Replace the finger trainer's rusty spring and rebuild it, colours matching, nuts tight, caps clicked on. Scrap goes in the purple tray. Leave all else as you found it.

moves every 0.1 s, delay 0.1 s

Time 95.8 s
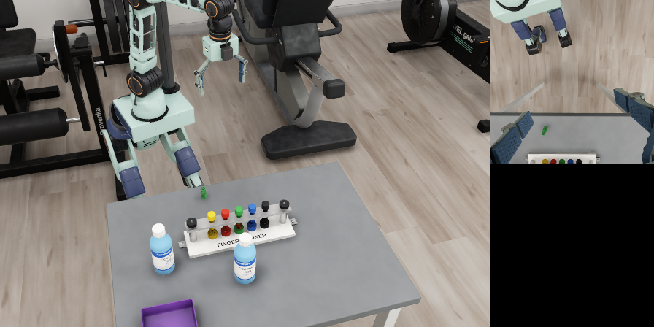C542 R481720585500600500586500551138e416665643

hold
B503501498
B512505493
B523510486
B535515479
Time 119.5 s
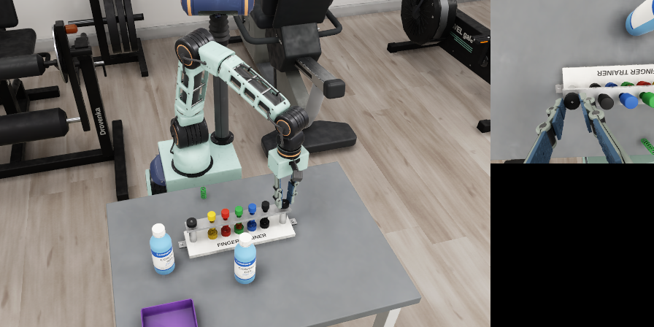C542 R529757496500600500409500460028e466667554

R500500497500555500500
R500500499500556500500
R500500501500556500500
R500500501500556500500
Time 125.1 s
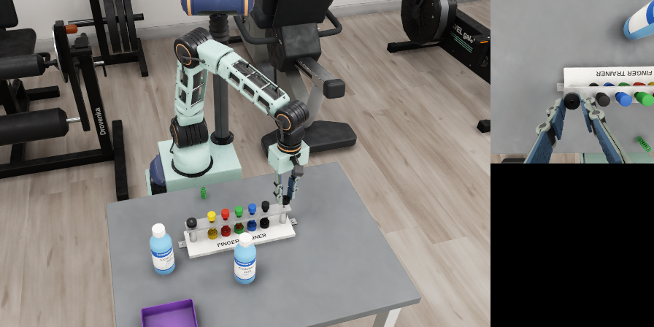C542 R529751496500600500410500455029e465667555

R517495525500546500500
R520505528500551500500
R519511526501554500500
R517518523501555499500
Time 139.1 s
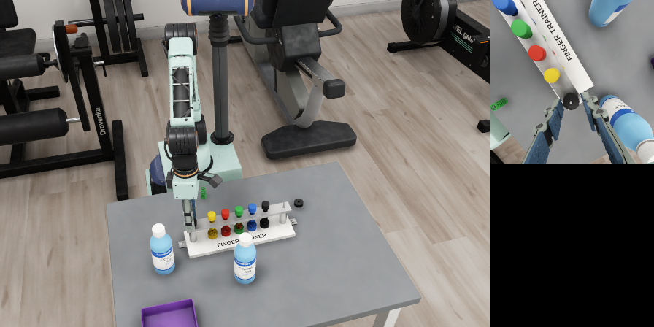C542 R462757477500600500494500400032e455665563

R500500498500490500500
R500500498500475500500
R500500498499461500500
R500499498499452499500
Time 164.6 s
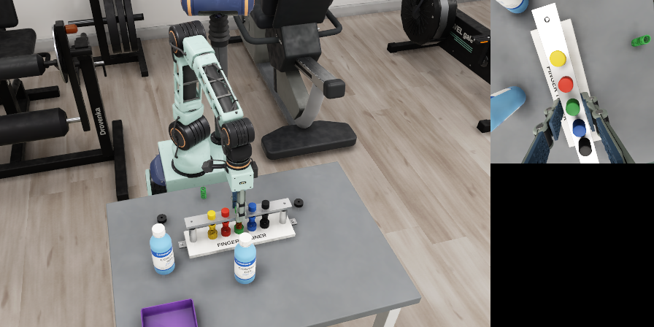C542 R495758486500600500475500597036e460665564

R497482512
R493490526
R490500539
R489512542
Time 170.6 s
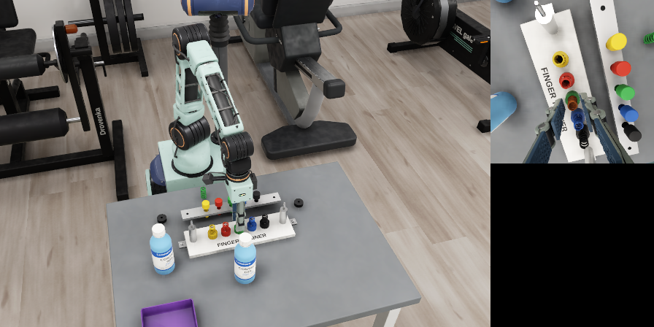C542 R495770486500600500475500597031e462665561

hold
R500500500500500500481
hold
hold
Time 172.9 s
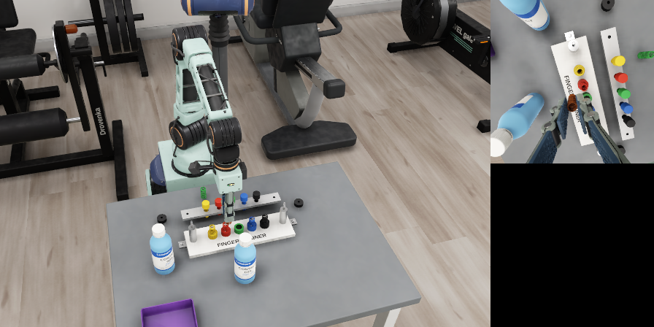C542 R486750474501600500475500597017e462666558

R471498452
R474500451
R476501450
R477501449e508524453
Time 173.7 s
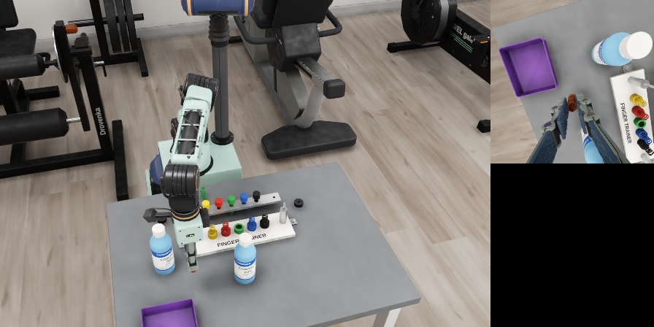C542 R465748432500600501475499597017e469684519

R488520458
R491527468
R496525482
R499518493
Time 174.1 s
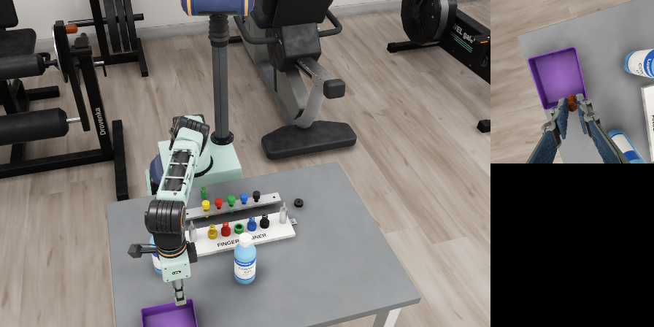C542 R460756413500600501475499597017e463704499

R501508499
R501502500
hold
hold
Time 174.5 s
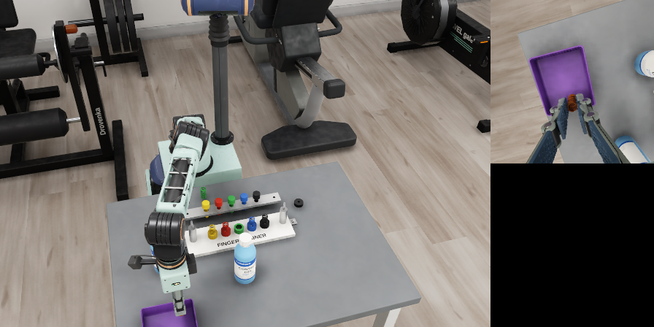C542 R459761412500600500475500597017e464705499

R500504500
R500510500
R500517500
R500521500
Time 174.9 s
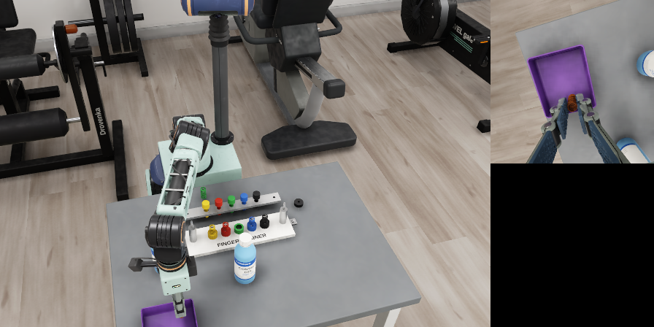C542 R459764412500600500475500597017e464704499

R500519500
R500513500
R500506500
hold
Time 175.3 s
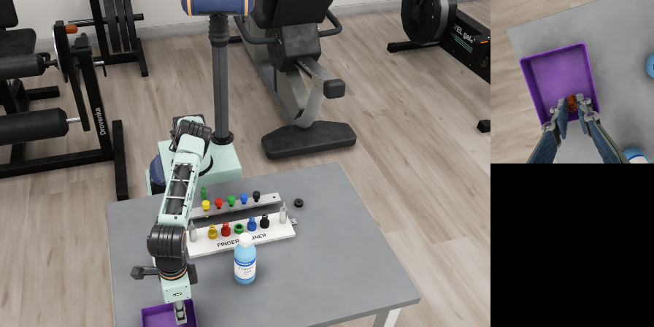C542 R459771412500600500475500597017e465704499

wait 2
R500502501
R500504501
R500504500
R500504499
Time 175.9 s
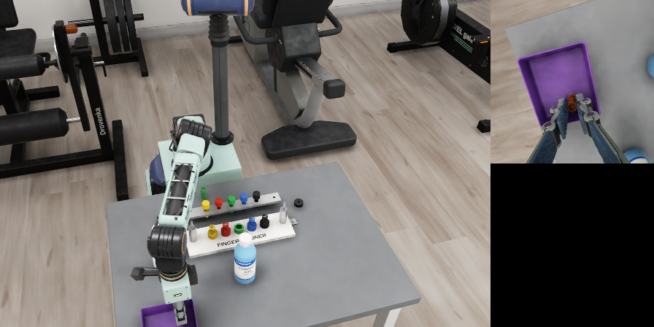C542 R459772412500600500475500597017e466703500

R500504500
R500500500
hold
hold
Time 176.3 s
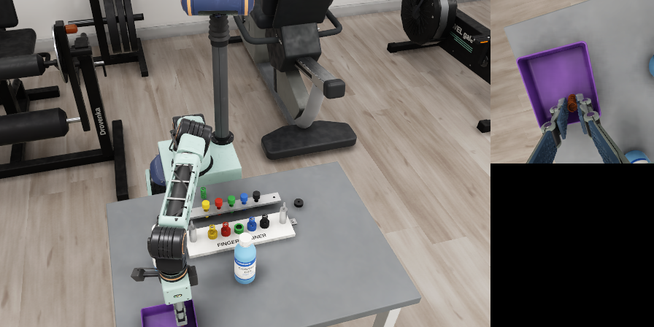C542 R459773412500600500475500597017e466703500

hold
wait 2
R500500500500500500512
hold
hold
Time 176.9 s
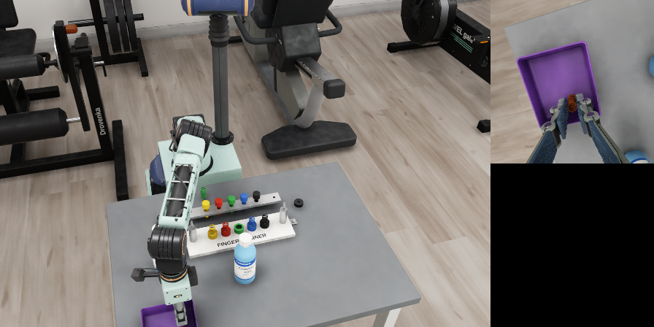C542 R459773412500600500475500597017e466704500

hold
hold
R500495500
R500489500
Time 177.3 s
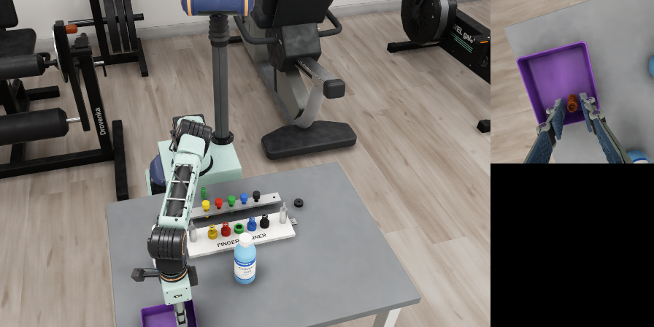C542 R459773412500600500475500597029e466704500

R500482501
R501476502
R505473512
R510475525500500500503
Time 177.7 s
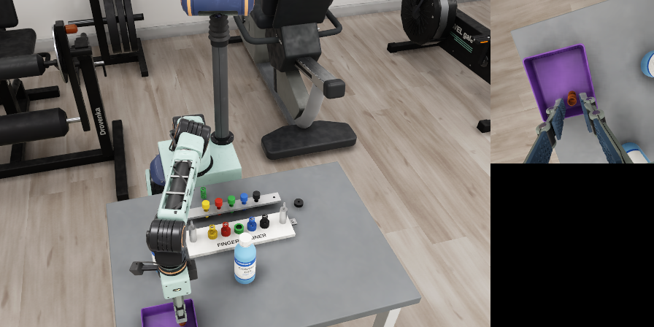C542 R459766412500600500475500597029e465703500

R515480539500500500503
R516489547
R516496551
R516499553
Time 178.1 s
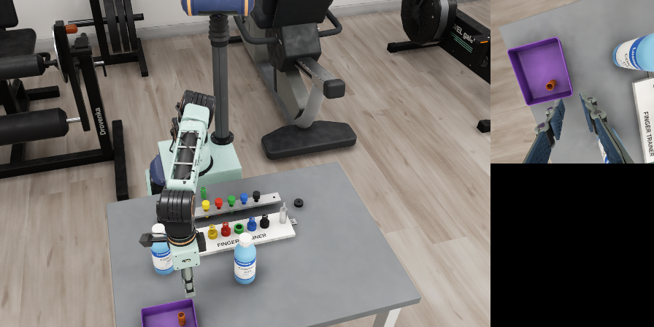C542 R465757427500600499475501597032e469687516

R515500554
R513500554
R511500554
R509500555501500500503
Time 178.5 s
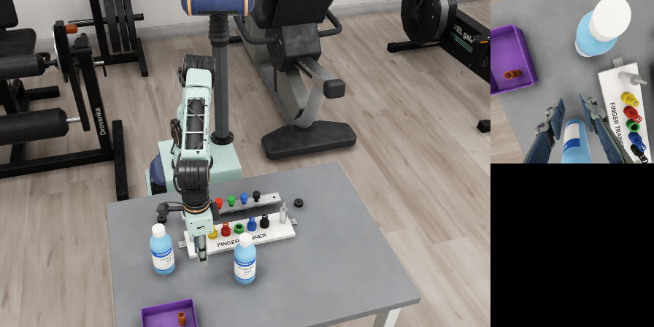C542 R471757450500600499475501597032e468673538

R505500555
R503500555
R501500555
R499500555
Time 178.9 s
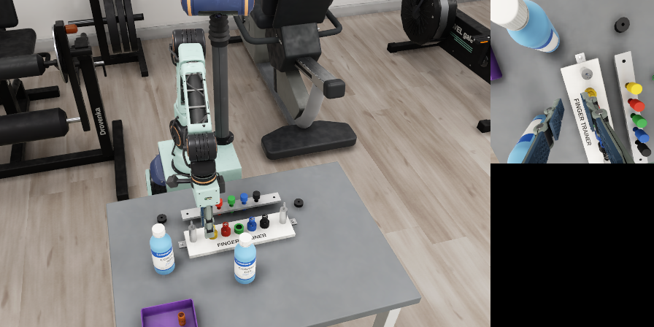C542 R474757474500600498475502597035e459665559

R495500555
R494500554e467502542
R493500554502500501500e466506541
R491501554
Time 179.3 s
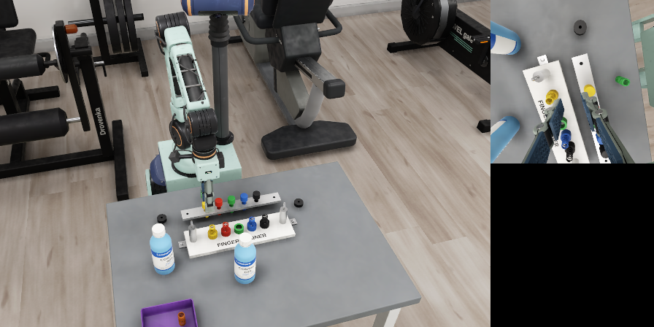C542 R473757497501600498475502597035e446665579

R490505551
R491511545
R494514530
R497515515
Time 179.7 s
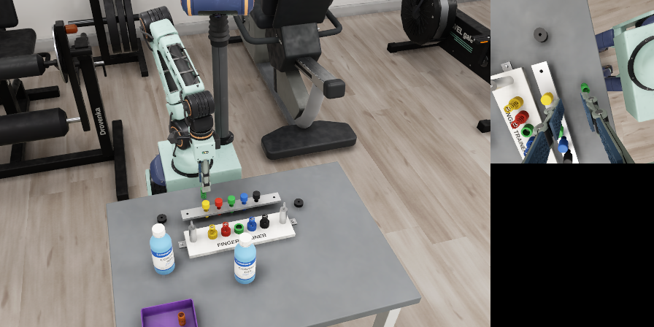C542 R469760519500600499474501597035e432670597

R499510505
R500504501
hold
hold
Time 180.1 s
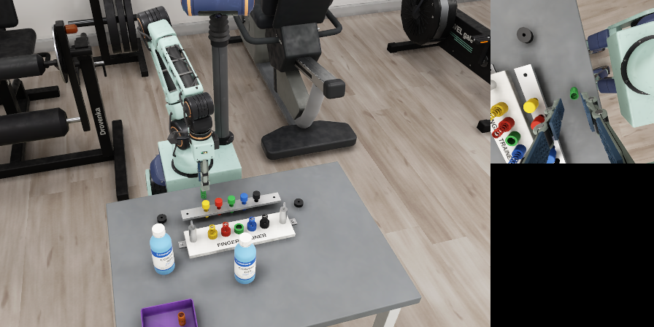C542 R468764523500600500475500597035e431671599

R499504501
R497509503
R497515502
R497520502
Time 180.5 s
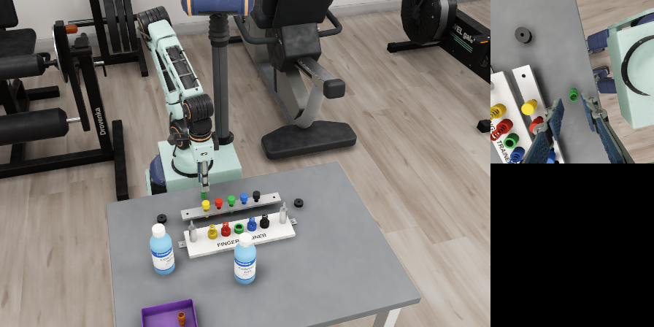C542 R468766523500600500475500597035e431671599

R499518501
R499512501
R500506500
hold
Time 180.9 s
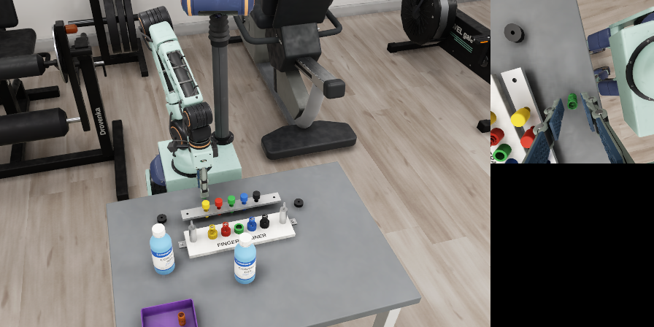C542 R467773524500600500475500597035e432670598

hold
R500499500500500500477
hold
R500500500
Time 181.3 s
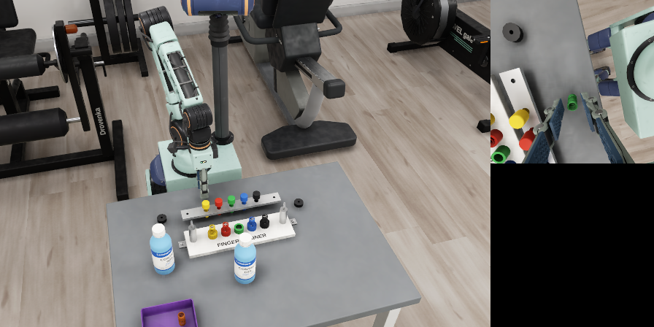C542 R467774524500600500475500597033e432670597

hold
hold
hold
R500500500500500500493
R500500500500500500504
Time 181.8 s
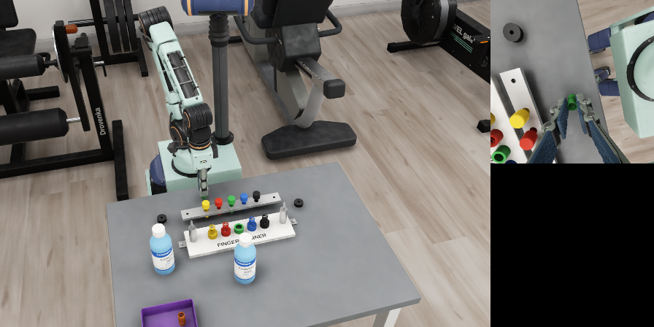C542 R467774524500600500475500597017e432670597

hold
hold
hold
hold
R500495500
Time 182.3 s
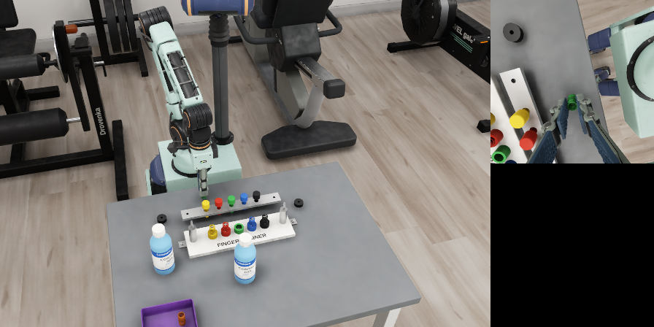C542 R467774524500600500475500597017e432670597

R500487499
R503476496
R507468492
R513465483
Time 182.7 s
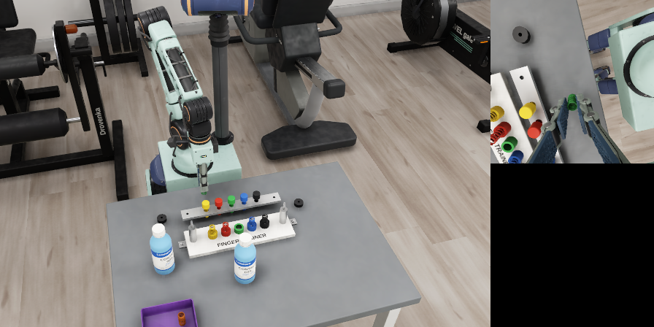C542 R468766523500600500475500597017e431671599

R520467474
R526475466
R529483462
R530491460
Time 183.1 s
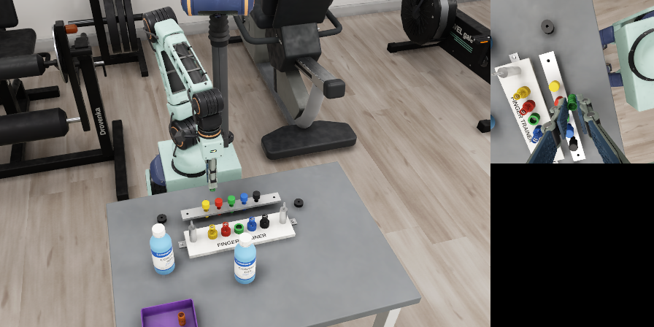C542 R477753511499600501475499597017e437667590

R530496460
R530501460499500499500
R528506462
R522514470
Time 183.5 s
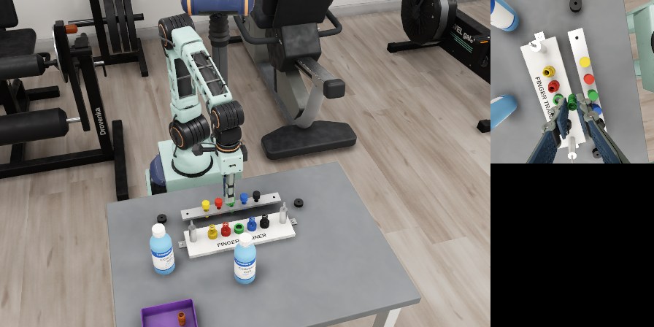C542 R490752494499600501475499597017e451664573

R515520479
R508522490
R503521497
R500518500
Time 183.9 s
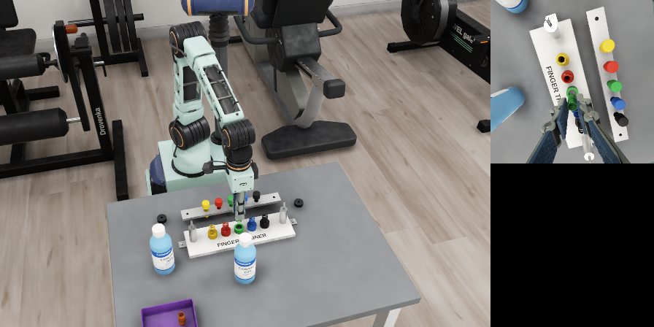C542 R495760486500600500475500597017e460665563

R499514500
R499507500
hold
hold
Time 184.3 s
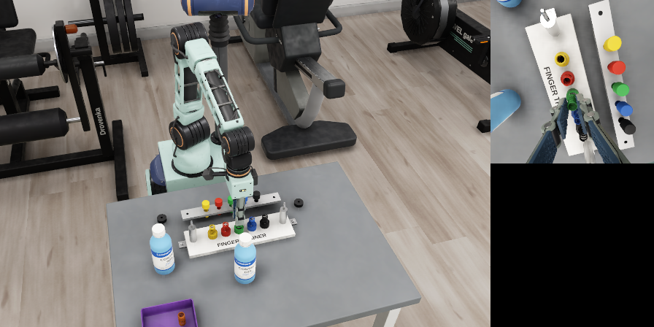C542 R495765486500600500475500597017e461665562

R500500500
hold
R500501501
R501502501
R501503501
R500505500
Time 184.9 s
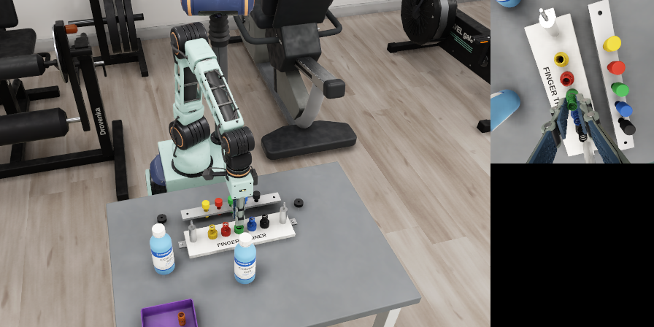C542 R495766487500600500475500597017e461665562

R500505500
R500500500
hold
hold
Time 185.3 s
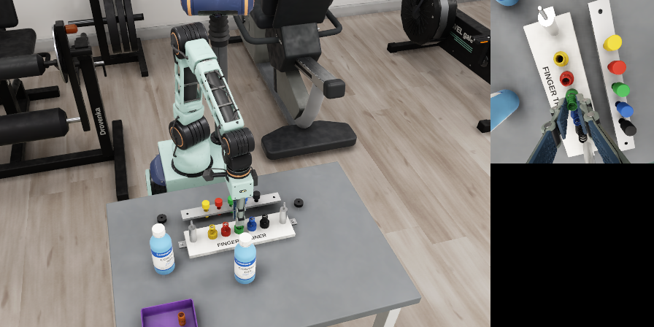C542 R495766487500600500475500597017e461665562

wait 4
R499500499
hold
R499502499
R500504500
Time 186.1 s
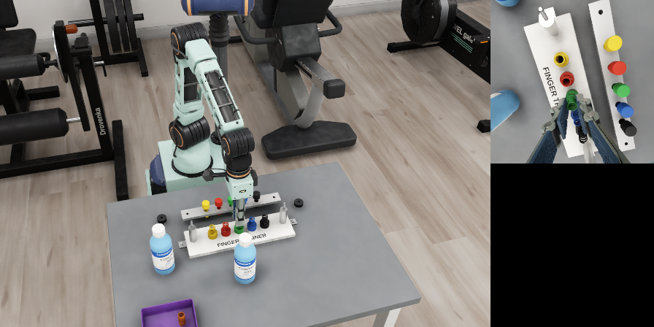C542 R495766486500600500475500597017e461665562

R500505500
R500505500
R500505500
R500505500
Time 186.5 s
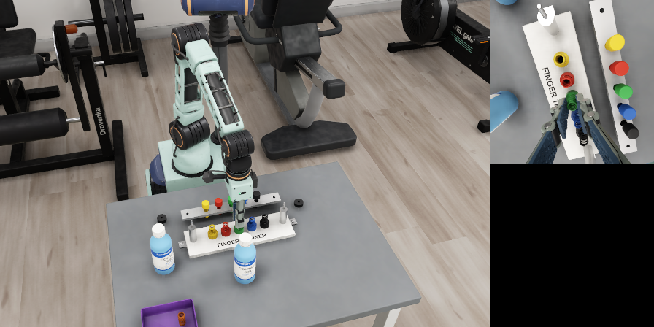C542 R495768486500600500475500597017e462665561

R500505500
R500505500
R500505500
R500500500
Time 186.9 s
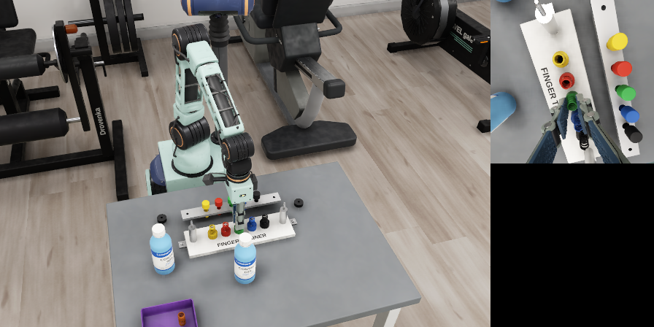C542 R495770486500600500475500597017e462665560

hold
hold
hold
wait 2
R500500500500500500514
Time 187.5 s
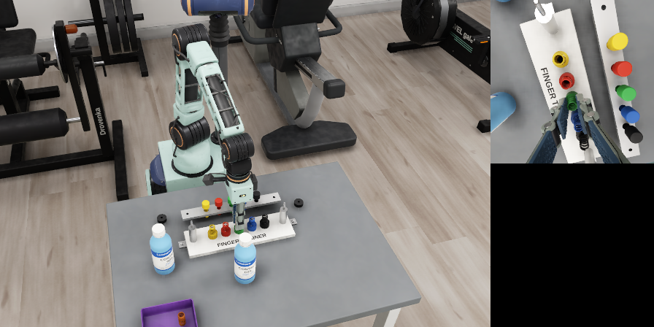C542 R495770486500600500475500597017e462665560

hold
hold
hold
hold
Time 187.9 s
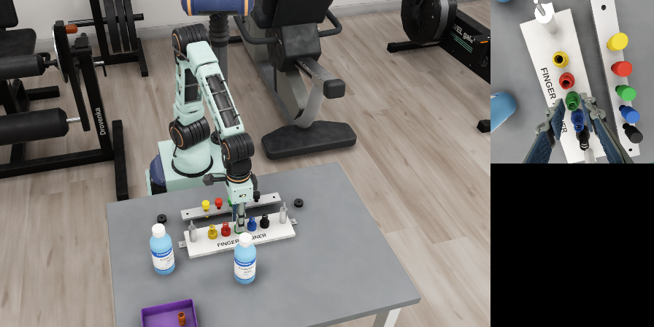C542 R495770486500600500475500597031e462665560

R500497500
R500492500
R500486500
R500482500500500500507
R499480505
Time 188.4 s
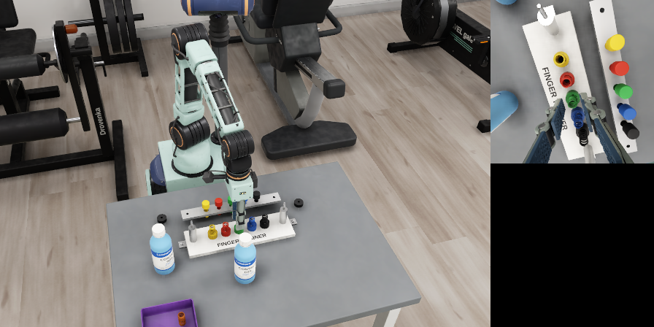C542 R495767486500600500475500597031e461665561

R496480513500500500515
R493483524
R491490535500500500506
R491497539
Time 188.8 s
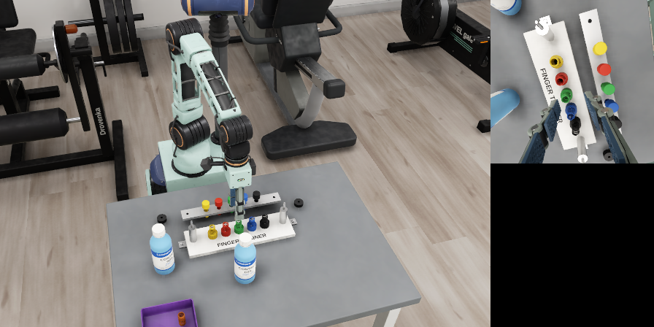C542 R494759492500600500475500597047e456664568

R491502536
R493505527
R496507515
R499507506
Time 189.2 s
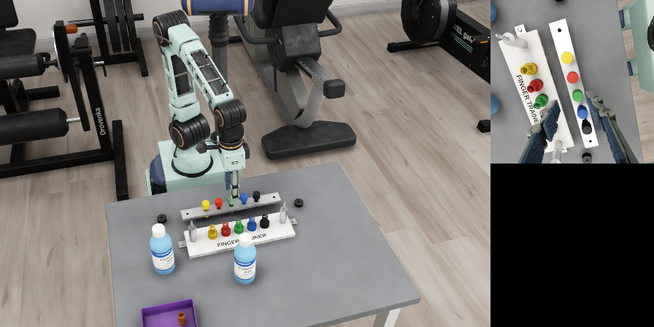C542 R490759507500600499475501597050e446665580

hold
hold
hold
R500504500
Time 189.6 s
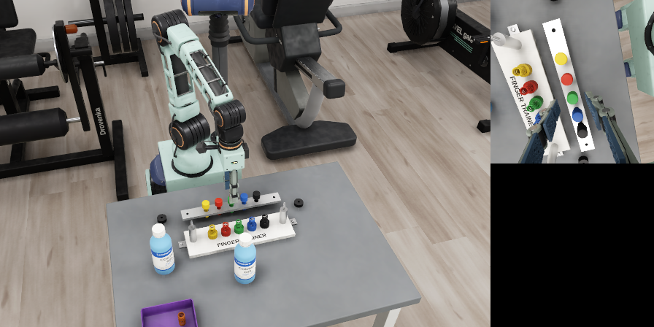C542 R490761508500600500475500597050e446665580

R500509500
R499515500
R499520500
R500522500
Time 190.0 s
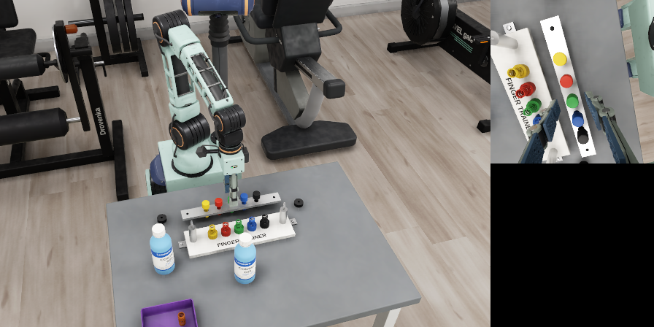C542 R489765508500600500475500597050e446665579

R501522500
R500517500
R500511500
hold
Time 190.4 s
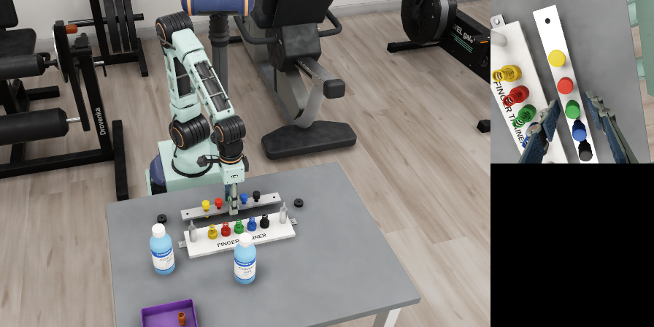C542 R489774508500600500475500597050e449664576

R500501500
hold
R500500500500500500477
hold
hold
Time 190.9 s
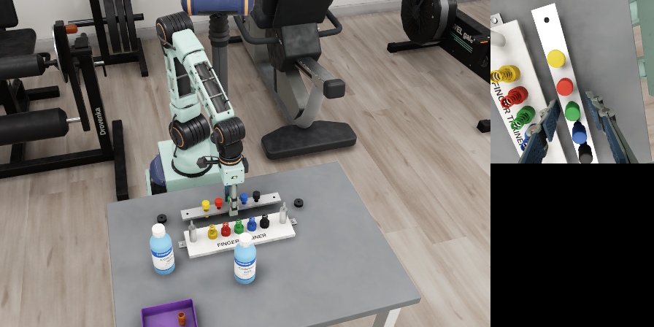C542 R489774508500600500475500597049e449664576

hold
hold
hold
hold
